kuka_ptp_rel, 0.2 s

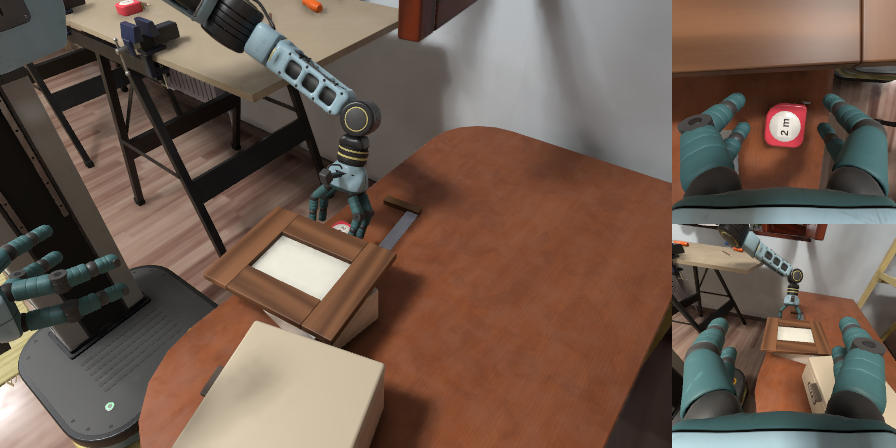R joints 10 25 -12 94 104 -85 4, 421 -73 330, -10 97 -20, 99 12 11, 112, tips 19 -66 131, 19 66 131, -19 66 131, -19 -66 131. L joints 17 44 -30 56 82 -68 -15, 422 371 57, 2 -44 -90, -100 -5 0, 80, tips 19 48 131, 19 -48 131, -19 -48 131, -19 48 131. Torso joints 633. Camera 896 -156 697, -50 55 -67, 78 63 -6

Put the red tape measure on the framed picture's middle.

L: PTP_REL {A1 1.58, A2 -2.41, A3 -0.59, A4 -4.93, A5 -0.40, A6 0.51, A7 -3.31}
L: GRIP(61.0)
L: SET_thumb({thumb_x 0.0, thumb_y -10.8, thumb_z 0.0})
L: SET_index({index_x 0.0, index_y 15.7, index_z 0.0})
L: SET_middle({middle_x 0.0, middle_y 15.1, middle_z 0.0})
L: SET_ring({ring_x 0.0, ring_y -15.2, ring_z 0.0})
